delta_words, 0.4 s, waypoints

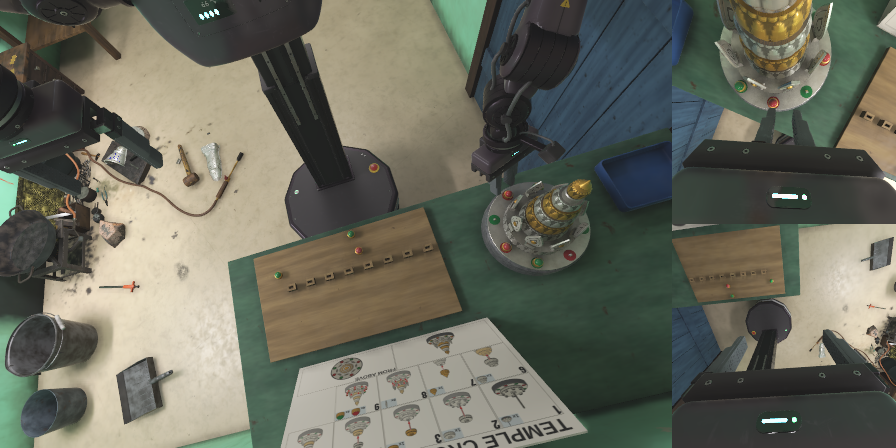R -357 321 199, 0 100 0, -97 0 -24, 110. L 217 675 294, 18 95 -27, -83 0 -56, 24. Base. Camera 778, -18 93 32, 98 19 0

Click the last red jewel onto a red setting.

R left 1 near 1 L left 154 up 9 near 50 tipaway 9 cw 3 tipleft 6 open 6 B500500500
